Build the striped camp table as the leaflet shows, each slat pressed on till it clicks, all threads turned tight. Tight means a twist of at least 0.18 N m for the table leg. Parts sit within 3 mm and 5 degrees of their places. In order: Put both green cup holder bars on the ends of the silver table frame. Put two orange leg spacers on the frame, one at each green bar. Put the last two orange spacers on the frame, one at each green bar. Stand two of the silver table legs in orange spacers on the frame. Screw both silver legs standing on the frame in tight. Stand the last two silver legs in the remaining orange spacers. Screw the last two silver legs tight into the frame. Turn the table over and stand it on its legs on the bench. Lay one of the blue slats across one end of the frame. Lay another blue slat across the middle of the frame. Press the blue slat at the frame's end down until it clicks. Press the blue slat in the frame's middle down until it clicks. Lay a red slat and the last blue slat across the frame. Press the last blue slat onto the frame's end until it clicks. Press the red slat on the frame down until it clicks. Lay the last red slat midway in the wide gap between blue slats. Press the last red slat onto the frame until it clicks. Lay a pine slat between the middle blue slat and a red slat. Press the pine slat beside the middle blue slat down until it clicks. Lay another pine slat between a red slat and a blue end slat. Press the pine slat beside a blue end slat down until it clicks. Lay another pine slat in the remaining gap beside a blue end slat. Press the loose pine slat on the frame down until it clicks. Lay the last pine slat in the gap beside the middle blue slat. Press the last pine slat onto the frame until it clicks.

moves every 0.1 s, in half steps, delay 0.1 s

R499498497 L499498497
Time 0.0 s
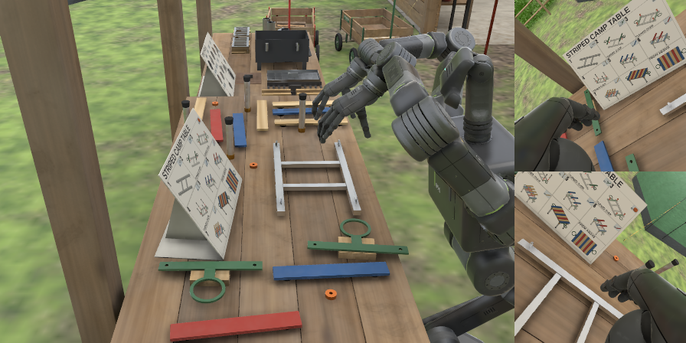C530 R557670628500600500400500497096t515488623i521606624m504606625r487607622l472604602e654625658 L551647549500600500600500504096t515512623i521394624m504394625r487393622l472396602e574606470

R501490498e499508511 L501492498e494502503
R504474498e492512526 L504476498e487498506
R504458498501500503500e488506532 L505458499501500503500e486488508
R501450498e485494530 L504450498e491480508
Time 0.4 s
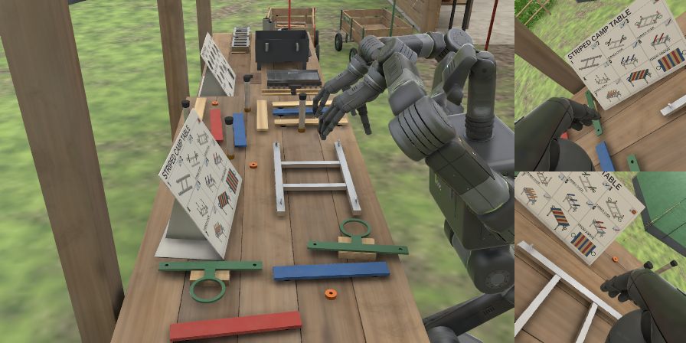C530 R557666628500600500400500496096t515488623i521606624m504606625r487607622l472604602e654626660 L552644549500600500600500504096t515512623i521394624m504394625r487393622l472396602e573606471

R501454498500500500500e481488526 L501456498500500500500e493480508
R497464498e480486523 L497464498e493480505
R495480497501500498500e483492518 L493480496499500497500e491490504
Re487504511 L495496497e491502504
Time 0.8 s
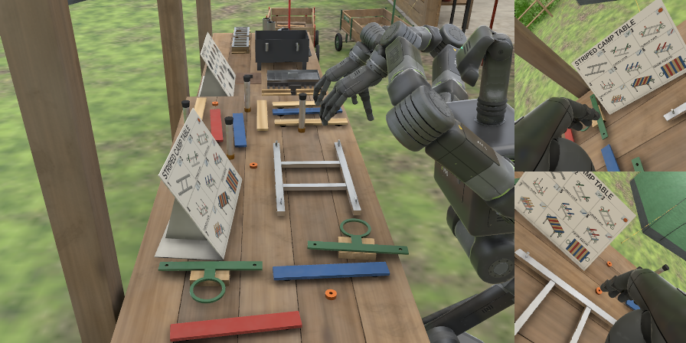C530 R557657629499600500400499497096t515488623i521606624m504606625r487607622l472604602e650624666 L552635549499600500600501504096t515512623i521394624m504394625r487393622l472396602e572602472

R498500496
hold
hold
hold
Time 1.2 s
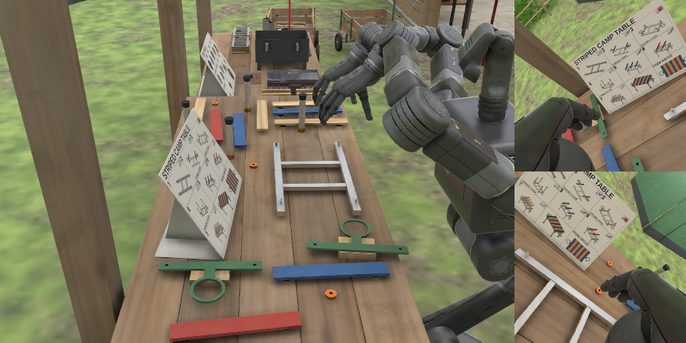C530 R557658628500600500400500497096t515488623i521606624m504606625r487607622l472604602e648625668 L551635549500600500600500504096t515512623i521394624m504394625r487393622l472396602e570602472

hold
L502502501504500498500
L504506505508500493500
L511510509514500487500e500504493
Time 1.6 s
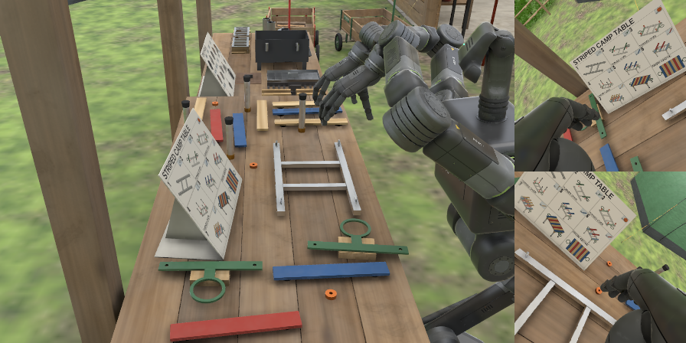C530 R557658628499600500400499497096t515488623i521606624m504606625r487607622l472604602e648625668 L552635550501600501600499503096t515512623i521394624m504394625r487393622l472396602e570602472

L518514513517500482500e501502489
L524514518523498476500e498504487
L532514525529496470500e495508488
L539514529534494464500e495512481
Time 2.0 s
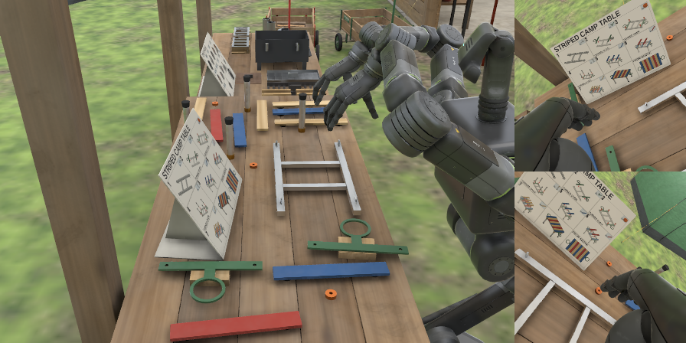C530 R557657628499600500400499497096t515488623i521606624m504606625r487607622l472604602e649625668 L557638554516597516598483503096t515512623i521394624m504394625r487393622l472396602e570604469

L545510530538492457500e495516476
L550498533543488449500e495516472
L555486536545482441500e494520471
L554472538547478435500e495520469
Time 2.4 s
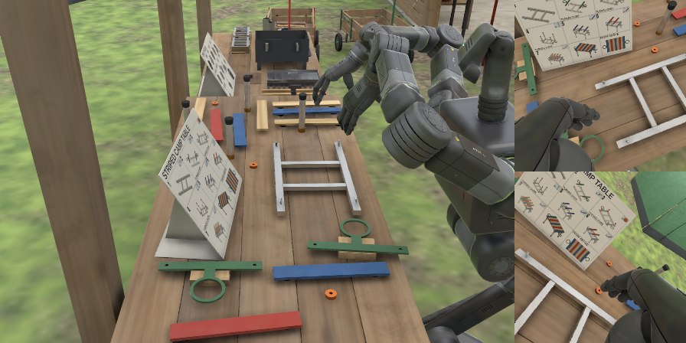C530 R557657628499600500400499497096t515488623i521606624m504606625r487607622l472604602e648625668 L568639563544577545587450500096t515512623i521394624m504394625r487393622l472396602e569607464

L551456536549472427500e496522467
L539440532549468418500e496526463
L524424527550462409500e496530463
L503412518547460402500e497532461
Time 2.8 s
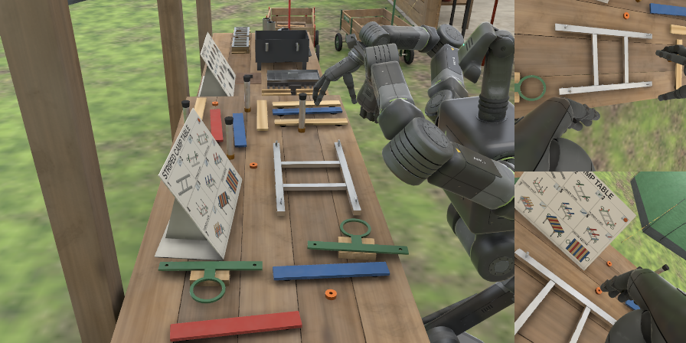C530 R557658628499600500400499497096t515488623i521606624m504606625r487607622l472604602e649625668 L579627572560524576547412490096t515512623i521394624m504394625r487393622l472396602e568611457

L479404509546456395500e501530459
L451404497543454389500e502530460
L422412483541452385500e502534460
L396428468538452381500e505534459
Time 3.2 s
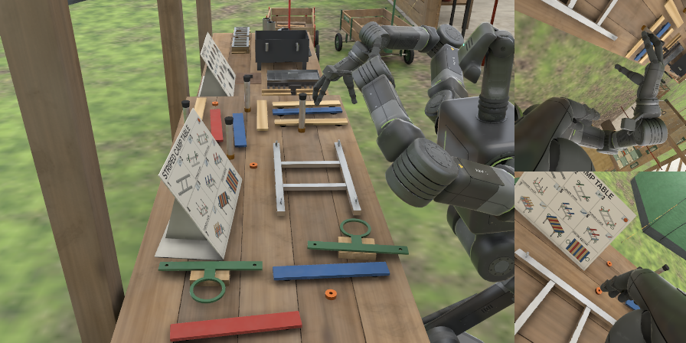C530 R557658628499600500400499497096t515488623i521606624m504606625r487607622l472604602e649625668 L571605574523460589480409464096t515512623i521394624m504394625r487393622l472396602e568617448

L377452453537452376500e508534458
L364482440535452375500
L361510429534452376500
L366542421533452378500
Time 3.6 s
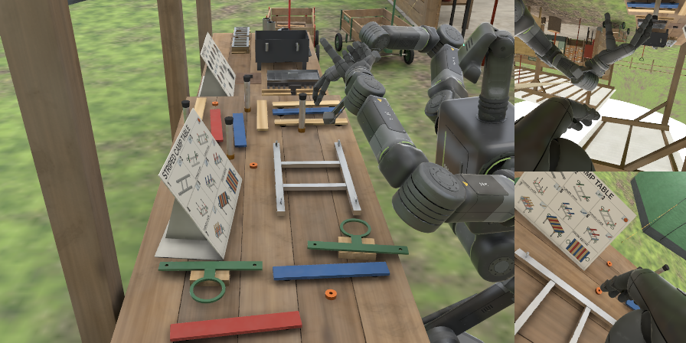C530 R557657628499600500400499497096t515488623i521606624m504606625r487607622l472604602e649625668 L541596563446453570438466429096t515512623i521394624m504394625r487393622l472396602e570624439

L377572413531452382500
L394596407529452385500e516530468
L417616407527452389500e513532469
L443628407524452394500e516530468
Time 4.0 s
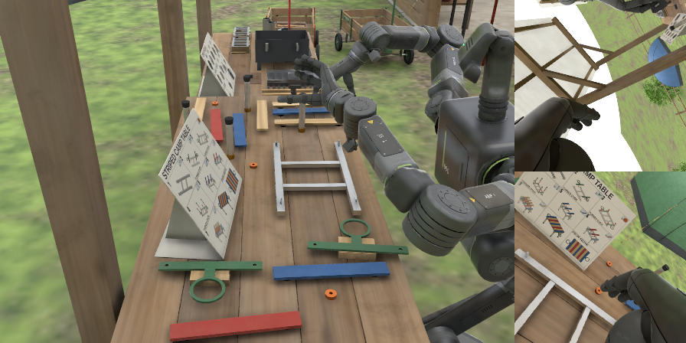C530 R557657628499600500400499497096t515488623i521606624m504606625r487607622l472604602e649625668 L514616543408510537468532411096t515512623i521394624m504394625r487393622l472396602e573631432

L465632408521452399500e518526469
L490628413516454408500
L511622421512456415500
L527614428511460421500
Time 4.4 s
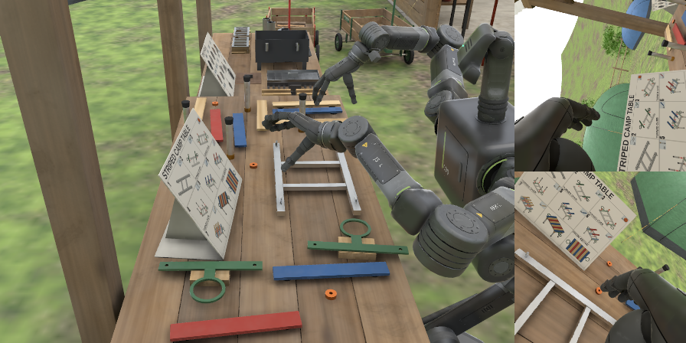C530 R557658628499600500400499497096t515488623i521606624m504606625r487607622l472604602e649625668 L509647524429570513531546417096t515512623i521394624m504394625r487393622l472396602e577637425

L537602436507462428500
L542584443504466437500
L546570452500470447500
L544558459501476454500
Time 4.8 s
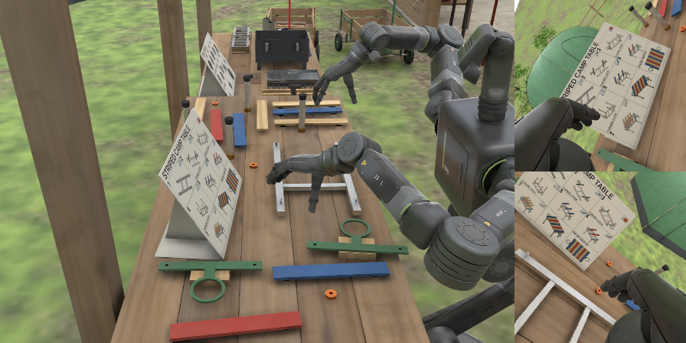C530 R557657628499600500400499497096t515488623i521606624m504606625r487607622l472604602e649625668 L519669510471596503570524433096t515512623i521394624m504394625r487393622l472396602e580640421

L539546467499480462500
L531532474498484471500
L523520483498490480500
L513510489500494488500
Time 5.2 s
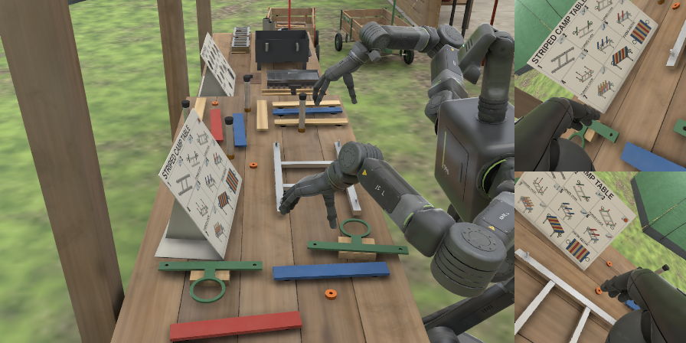C530 R557657628499600500400499497096t515488623i521606624m504606625r487607622l472604602e649625668 L528679503497600500583503444096t515512623i521394624m504394625r487393622l472396602e582641419

L506502494
hold
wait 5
L499498497
hold
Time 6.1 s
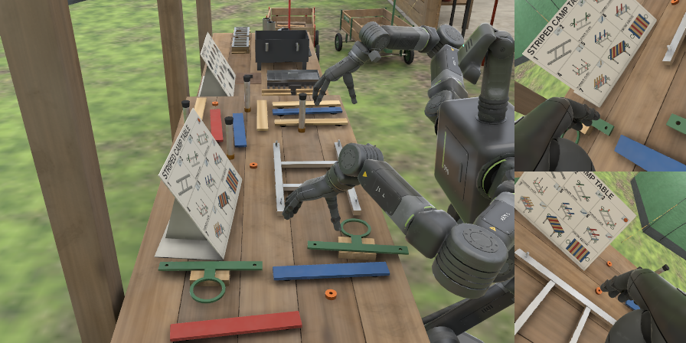C530 R557657628499600500400499497096t515488623i521606624m504606625r487607622l472604602e649625668 L529680503500600500584500445096t515512623i521394624m504394625r487393622l472396602e583642418

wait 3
R498500496501496498500
R493504492499490497500e480518511
R488508489499484497500e467536518 Le498506503
R482510483500478500500e453552522
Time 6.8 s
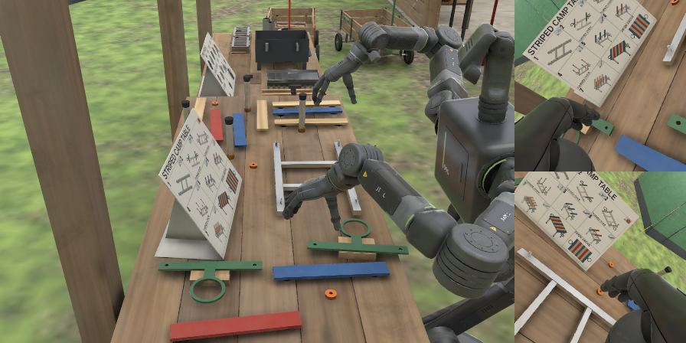C530 R557658628500600500400500493096t515488623i521606624m504606625r487607622l472604602e647627669 L529680502500600500584500445096t515512623i521394624m504394625r487393622l472396602e583641418

R478512478500472500500e442560520 L500500500
R478514474501466498500e433566517
R476514470501464498500e426572513
R476512465500464500500
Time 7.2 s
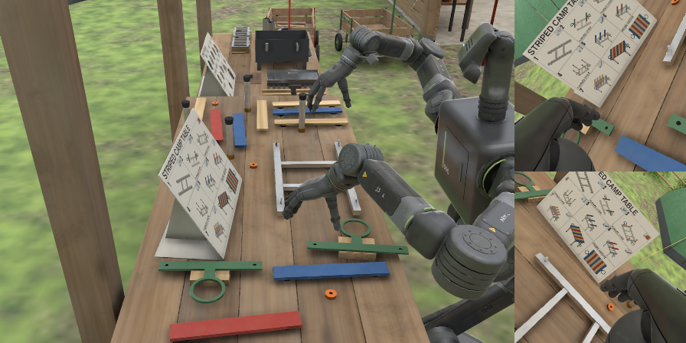C530 R552661624501600500404501473096t515488623i521606624m504606625r487607622l472604602e635639673 L529680503500600500584500445096t515512623i521394624m504394625r487393622l472396602e583642418

R479512465499466502500e425570498
R482510467499468502500e438556492
R485506470499472502500e444546489
R488506477500480500500e456534489
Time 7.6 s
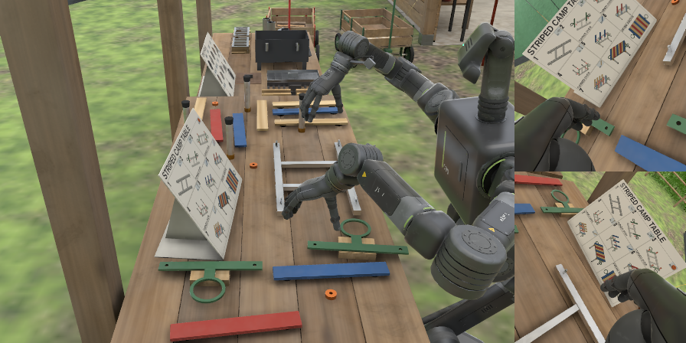C530 R547664617501600500414500449096t515488623i521606624m504606625r487607622l472604602e619654673 L529680503500600500584500445096t515512623i521394624m504394625r487393622l472396602e583642418

R495504485500488500500e474522492
R498500492
R502498497
hold
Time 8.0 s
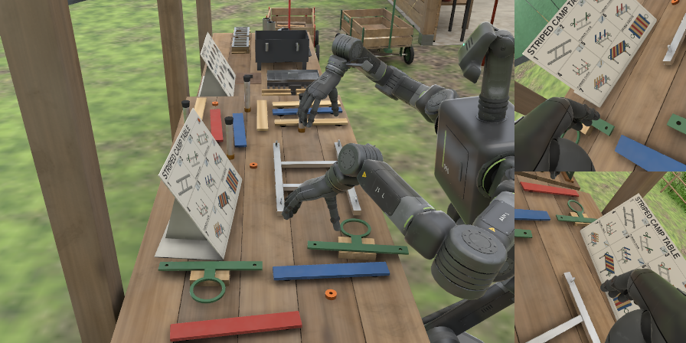C530 R545665613501600500420500440096t515488623i521606624m504606625r487607622l472604602e612660671 L529680503500600500584500445096t515512623i521394624m504394625r487393622l472396602e583642418

hold
hold
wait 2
R502496497
hold
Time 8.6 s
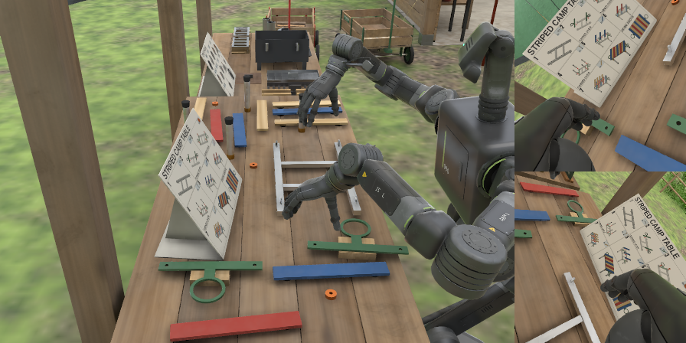C530 R545665613501600500420500440096t515488623i521606624m504606625r487607622l472604602e612659671 L529680503500600500584500445096t515512623i521394624m504394625r487393622l472396602e583642418

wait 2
Rm500497500
Ri498500500m500480498r500487501l500497502
Ri496500500m501453483r500460494l502476507
Ri495500500m502445459r502439468l506444494
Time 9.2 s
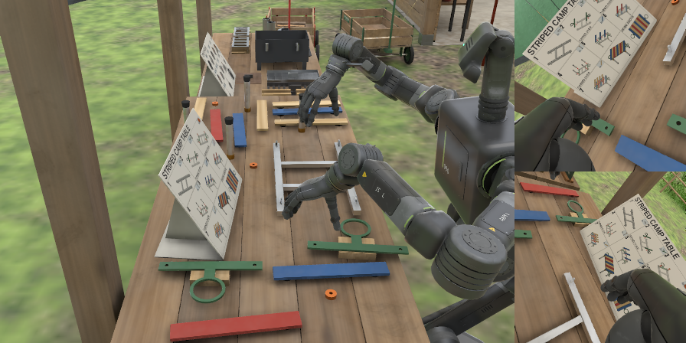C530 R545665613500600500420500440096t515488623i520606624m504592624r487598622l472602604e612660671 L529680503500600500584500445096t515512623i521394624m504394625r487393622l472396602e583642418

Rm502462454r503450451l507440465
R503498499i498500500m501485468r502476457l504463454
Rr501495479l501492468
Rl500501486
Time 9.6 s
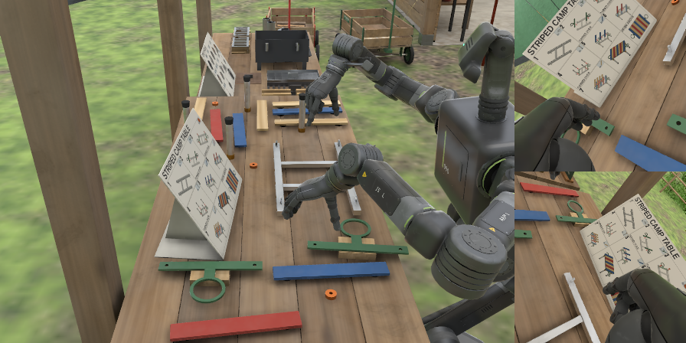C530 R545665613500600500420500440071t515488623i516605624m506544576r490539573l478537568e612660671 L529680503500600500584500445096t515512623i521394624m504394625r487393622l472396602e583642418

Rt500501500i500499500r500501495l501501494
R501496491502490501500t500506501i500493501r500501495 L500492496
R498492483502478501500t500511501i500488501 L501484494
R499500462500460500500t500514500i500485497 L502478485
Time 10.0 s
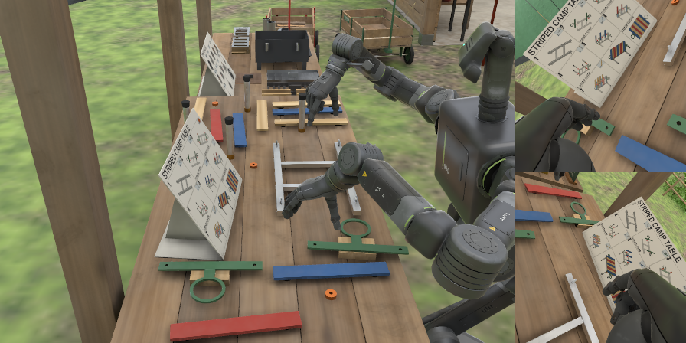C530 R545664612500600500423500436065t515492624i516600625m506543575r490540567l479539560e611660671 L529679502500600500584500445096t515512623i521394624m504394625r487393622l472396602e583642418

R501516438500442500500t500513496i500486491 L502476476
R506536421500430500500t499512489i500487483 L501482470
R511552412500426500500t501512484i501489487 L502492469
R517564406500426500500t501509487i501495493 L502500469
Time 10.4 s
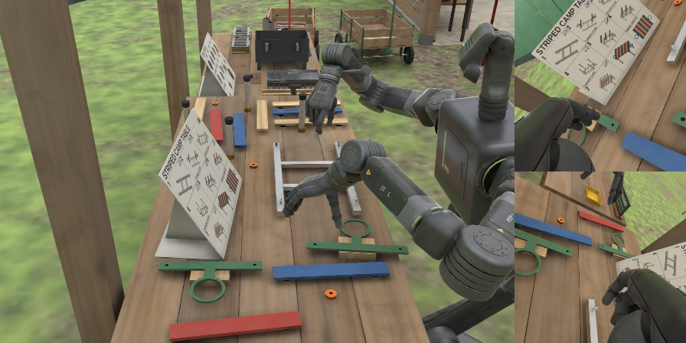C530 R546670599500600500458500409037t515510617i516580612m506543575r490540566l479539559e598668664 L529675497500600500584500445096t515512623i521394624m504394625r487393622l472396602e586641416

R522568405500426500500i500497498 L504504470
R525568404500424500500t500503497i500498499 L504504470
R528568403498424499500t500503499i500499499 L504504472
R530566404500426500500t500504499i501494498m501500498r500500499l500500499 L503506474
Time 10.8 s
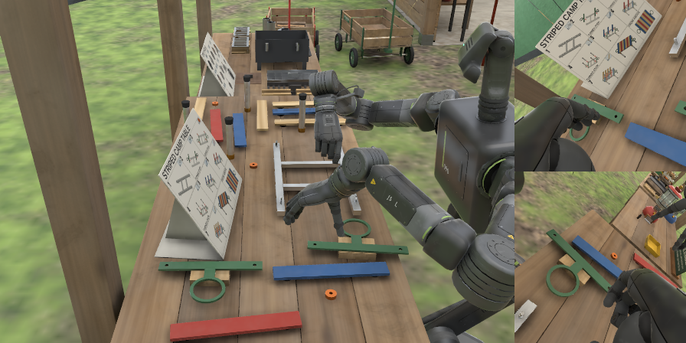C530 R550685578500600501514501401027t516517607i516575608m506543575r490540566l479539559e584680652 L529676491500600500584500445096t515512623i521394624m504394625r487393622l472396602e590643412

R531566405500426500500t500502500i500499500m501500500r500501500l500500501e444524424 L503506474
R530564404500426500500t500503500i500497500m500500499r500500499l500500499e445508427 L503506474
R530564407500426500500t500499500i499502501m500500501r500500501l500500501e446504421 L503506474
R529566408497424501500t500499500e447498415 L502506476
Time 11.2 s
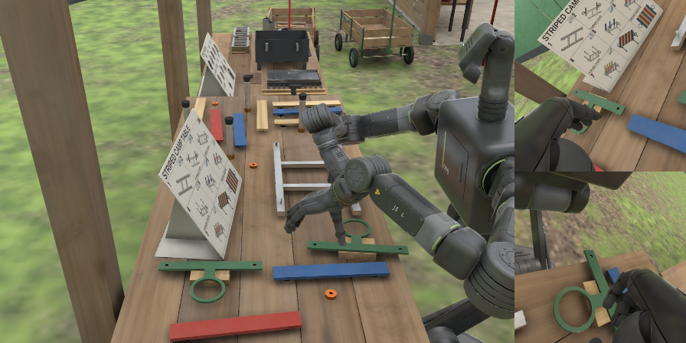C530 R556700557500600501565501424022t516521606i517572607m506543574r490540566l479539559e571686635 L529678485500600500584500445096t515512623i521394624m504394625r487393622l472396602e595644410

R526568414497424501500t500499500i500502500e448486413 L503506479
R521570427499430502500i500501500e459488414 L503504483
R517570445500436500500r500500499e470490423 L502502488
R512554468498450499500e481490445 L501500494
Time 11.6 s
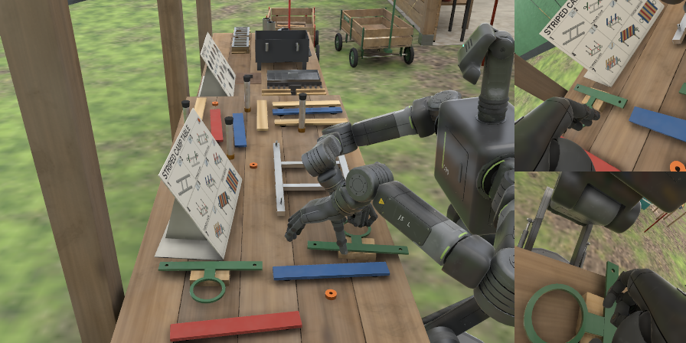C530 R561715539500600501595501468024t516520606i516574607m506543575r490540567l479539560e561684615 L529679480500600500584501445096t515512623i521394624m504394625r487393622l472396602e598646407

R506534485497468501500e487488470 L503500499
R502516497499486502500e493486489
R502506501e492484498
R502502501e496490500
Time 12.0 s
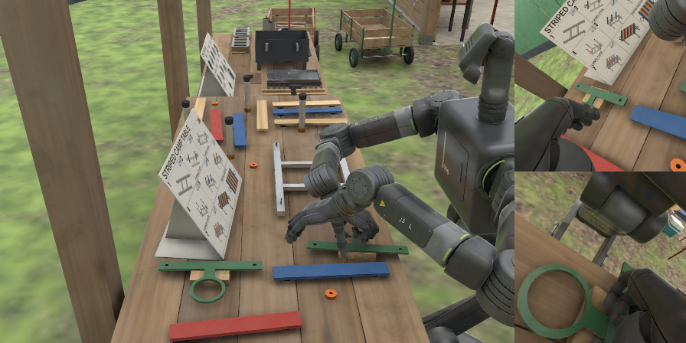C530 R562722536500600501599500489024t516520606i516574607m506543575r490540566l479539560e557682607 L529680480500600500584500445096t515512623i521394624m504394625r487393622l472396602e599646407

hold
hold
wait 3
R502498504 L502496504
R501498505 L504496505
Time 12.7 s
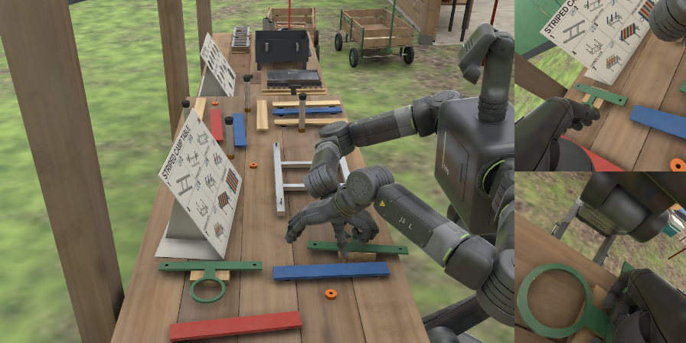C530 R562723536500600501599500489024t516520606i516574607m506543575r490540566l479539560e557681608 L529680480500600500584500445096t515512623i521394624m504394625r487393622l472396602e599646407

hold
R501498503500498500500
hold
hold
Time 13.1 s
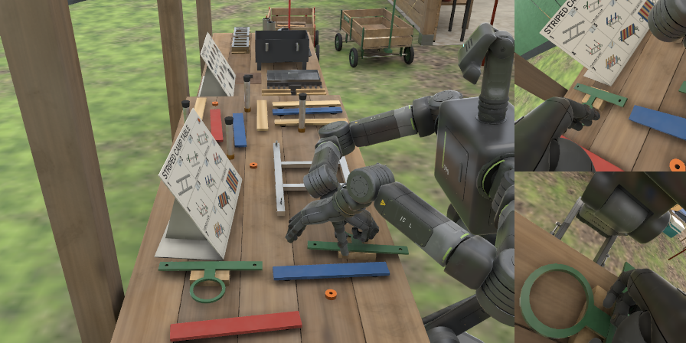C530 R562723536500600501599500489024t516520606i516574607m506543575r490540566l479539560e557681608 L530680480500600500584500445096t515512623i521394624m504394625r487393622l472396602e599646407

R503502499
R503508499497502501500
R503512499
R502512501498500499500
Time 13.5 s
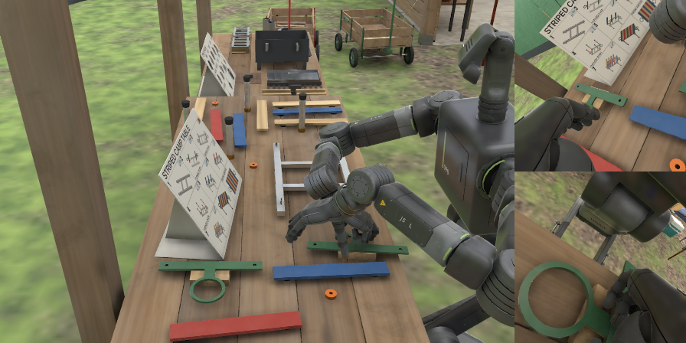C530 R562724536500600500599500489024t516520606i516574607m506543575r490540566l479539560e557681608 L530680480500600500584500445096t515512623i521394624m504394625r487393622l472396602e599646407

R501510498
R501508494
R501506494
R500504496
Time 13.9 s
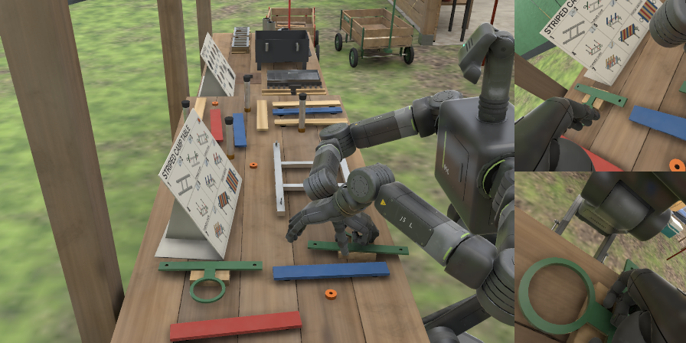C530 R562725535500600499599500489023t517520606i517573606m506543575r490540566l479539560e557682607 L530679480500600500584500445096t515512623i521394624m504394625r487393622l472396602e599646407

R501502498i499501502
hold
hold
Ri499502502
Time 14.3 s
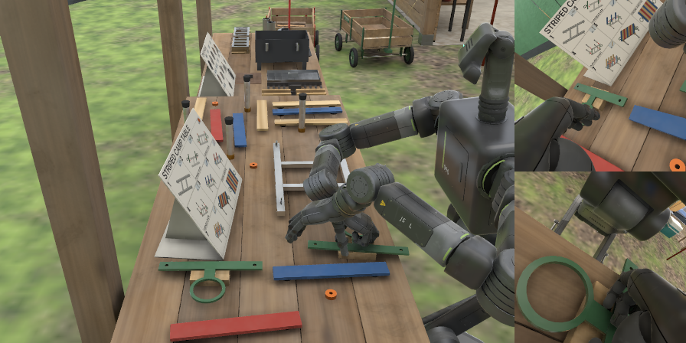C530 R562725534500600499599500489023t517520606i517573607m506543575r490540566l479539560e557682607 L530680480500600500584500445096t515512623i521394624m504394625r487393622l472396602e599646407

Rt500502501i500498502
R501502503t500504500i500496501
Rt500505500i500496501
R501502503i501495500
Rt501503500i501495500
R498500503i501495500
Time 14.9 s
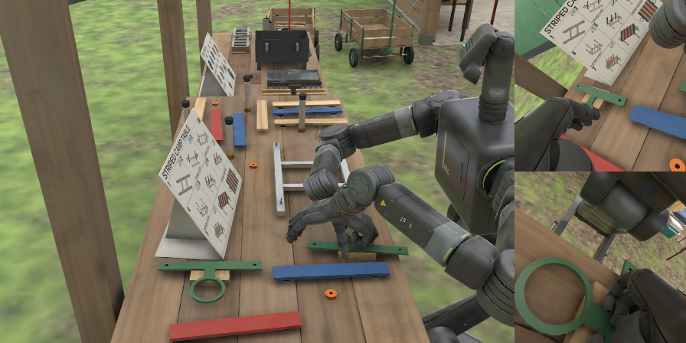C530 R563725534500600499599499489017t517524606i517569607m506543575r490540566l479539560e557682606 L530680480500600500584500445096t515512623i521394624m504394625r487393622l472396602e599646407

Rt501502500i500501500
R501500503t500499500i500499500
Rt499502499i500496499m500500498r500500498l500500498
Rt500506498i501492498m500500497r500500497l501500497
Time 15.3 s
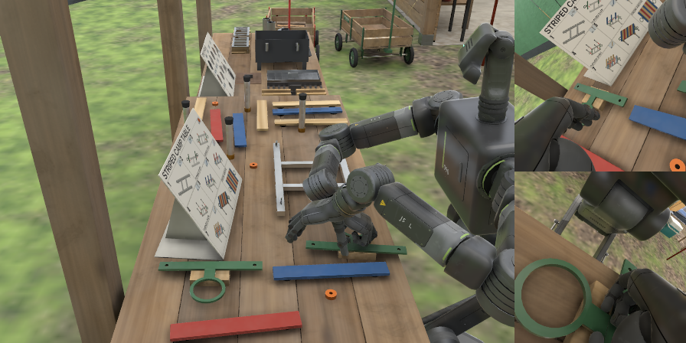C530 R562725534500600499599500489014t517526606i518567607m506543575r490540566l479539560e557682607 L530680480500600500584500445096t515512623i521394624m504394625r487393622l472396602e599646407

Rt500508497i501492497m500500497r500500497
Rt501509497i502491497m500500497r500500497l501501497
R502502501i502490497m500500497r500500497
Rm500500497r500500497l500500498
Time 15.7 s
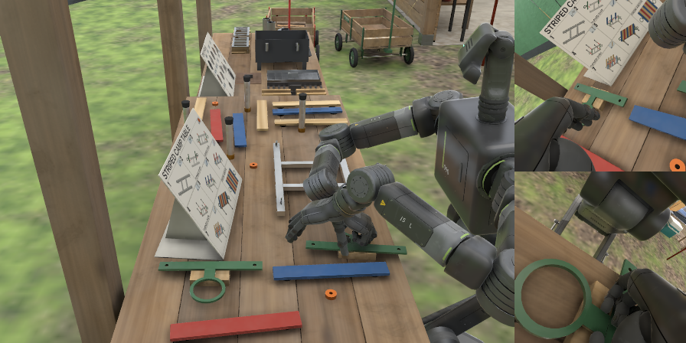C530 R562725534500600499599500489013t517527606i518566607m506543571r490540562l479540556e557682607 L530680480500600500584500445096t515512623i521394624m504394625r487393622l472396602e599646407

Rm500500497r500500497l500500498
R501502503
Ri501490496m500500497r500501497l500501498
hold
Rm500500497l500501498
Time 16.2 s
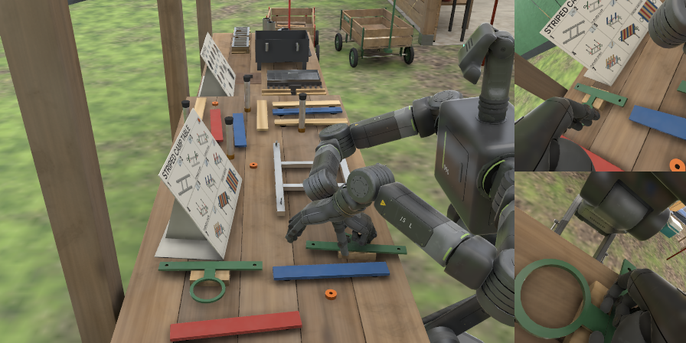C530 R562725534500600499599500489013t517527607i518565608m507543567r490540558l479540553e557682606 L530680480500600500584500445096t515512623i521394624m504394625r487393622l472396602e599646407

hold
Rm500501498r499501499l500501499 Li499500500m500507500r500502500
Li497500500m500533494r500520501l501508504
Li495500500m501555473r501552487l503537506
Rm500501499r500502499 Li495500500m502550457r502562457l507561486
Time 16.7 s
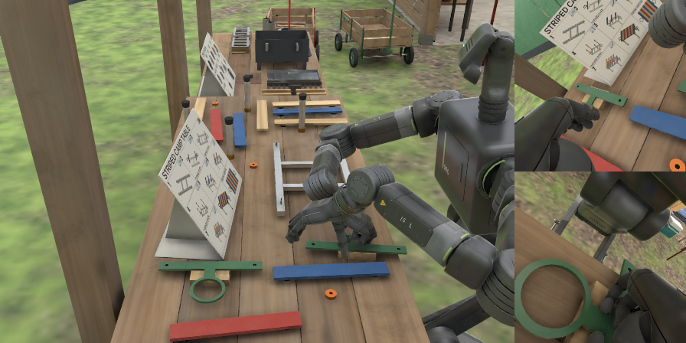C530 R562725534500600499599500489013t517527607i518566608m507544563r490541556l478542551e557682607 L530680480500600500584500445096t515512623i520394624m504406625r488399622l472397603e599646407

Lm502527461r502541447l506553460
Ll505526456
Lm500503492r501501488
Lm500500495r500500498
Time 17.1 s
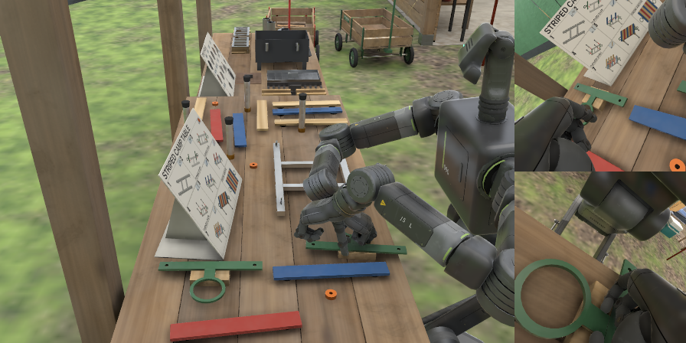C530 R562725534500600499599500489013t517527607i518566608m506545562r490543556l478542551e557682607 L530680480500600500584500445072t515512623i515395624m506456580r490460571l479462571e599646407

Lm500500496r500500498
R502498501 Lt500495502i500511502r500499496l500499496
R502492501 Lt500489502i500517500
R502484501 L499498502t500489501i500516496
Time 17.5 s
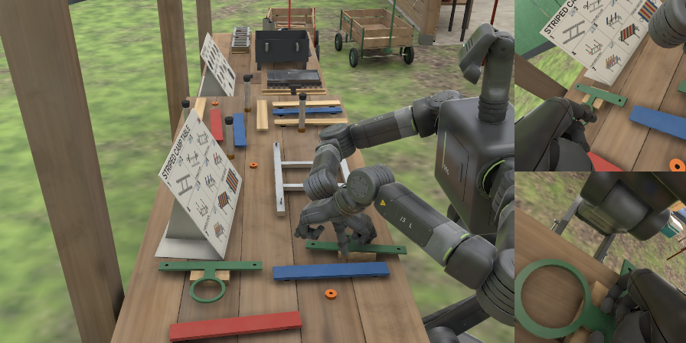C530 R562725534500600500599500489013t517527607i518565608m506545562r490543556l478542551e557682606 L530680480500600500584500445069t515511623i515397624m506457575r490460568l479462562e599646407

R503472502 L496498502500498500500t500489500i500512489
R503470502 L476502505500492500500t500491495i501511484
R501476503 L445514508501482498500t500490490i501510488
R501486503 L417532517501472498500t500488483i500503493
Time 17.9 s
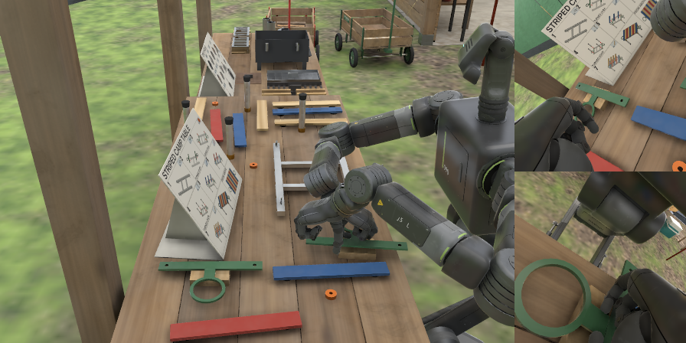C530 R562720534500600500599500489013t518527607i518565608m506545562r490543556l478542551e557680607 L527680480500600501585500447043t515496624i515419614m506457574r490459566l479461560e597646408

L399550527501466498500t500490486i500503498e425506551
L392564540500464500500t500494497i501504499e418510563
R502498501 L394572548500464500500t500492504i502512497m500500498r500500498l500500498e416520574
L400576553499464502500t500498498i500501500m500499500r500500501l501500500e417528584
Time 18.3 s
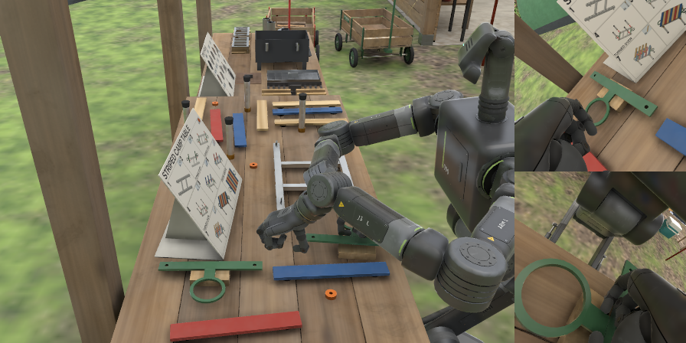C530 R562719534500600500599500489013t518527607i518565608m506545562r490543556l478542551e556679607 L506690485502600502595499468027t516483608i516426607m506457574r490459566l479461560e582647419

L401572556499464502500t500501495i499497501m500500501r500500501l500500501e422530596
L398568557498470503500m500500501l500500501e427532608
L395566555496478502500t501500499e434534619
L401564547496488502500e449536618
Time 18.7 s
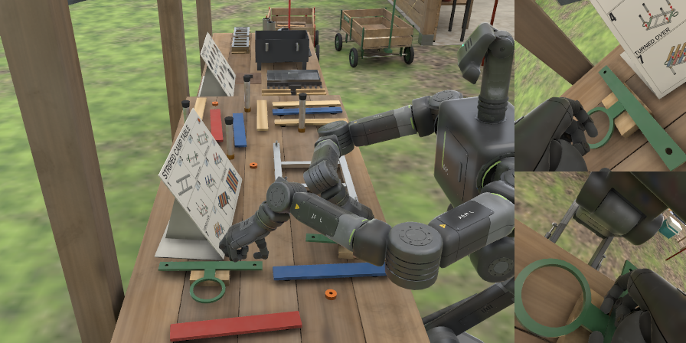C530 R562719534500600499599500489013t518527607i518565608m506545562r490543556l478542551e556679606 L484706497502600502600498493025t516482607i516427607m506456574r490460566l479461560e565653439

L411560539498494503500t500498500
L435548525
L465532512498500503500
L485516505
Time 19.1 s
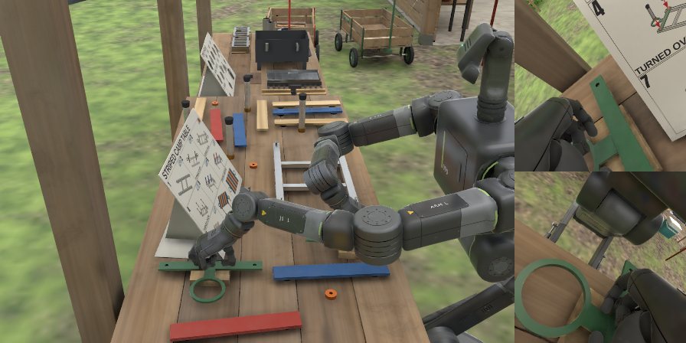C530 R562719534500600499599500489013t518527607i518565608m506545562r490543556l478542551e556680606 L465719505502600500600498499024t516480607i516426607m506456574r490460566l479461560e556661462

L495506501
L498502499
L502500501
hold
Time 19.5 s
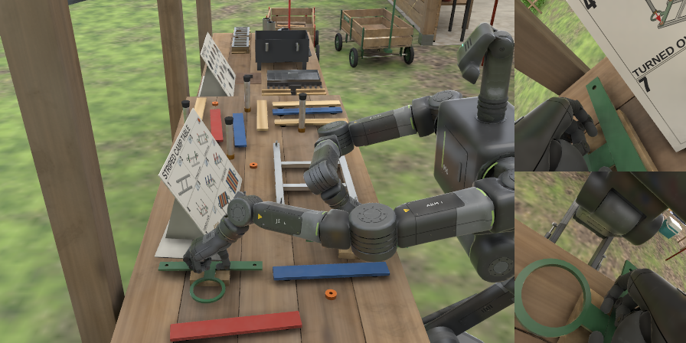C530 R562719534500600499599500489013t518527607i518565608m506545562r490543556l478542551e556680606 L463722505501600499600499498024t516480606i516426607m506456574r490460566l479461560e556663466

hold
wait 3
L501496498
R503498499
hold
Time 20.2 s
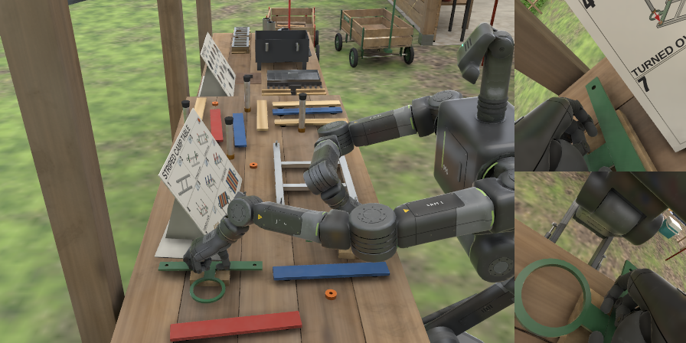C530 R562719534500600499599500489013t518527607i518565608m506545562r490543556l478542551e556680606 L463722505501600499600499498024t516480606i516426607m506456574r490460566l479461560e556663466

hold
hold
L504502500
L504508500502500501500
L504514500
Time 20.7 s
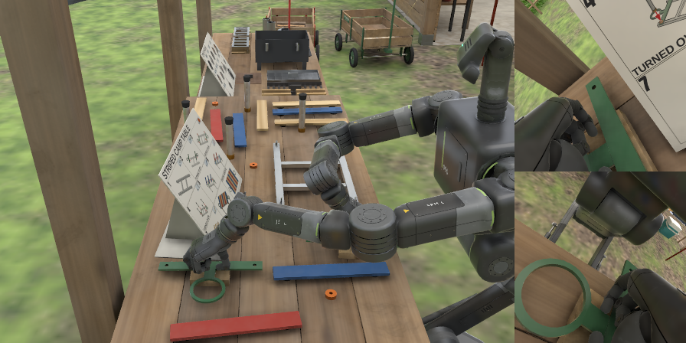C530 R562719534500600499599500489013t518527607i518565608m506545562r490543556l478542551e556680606 L463723505501600500600499498024t516480606i516426607m506456574r490460566l479461560e556663466

Rt499509496 L503512502
L502510504499500502500
L501506505
L503506506
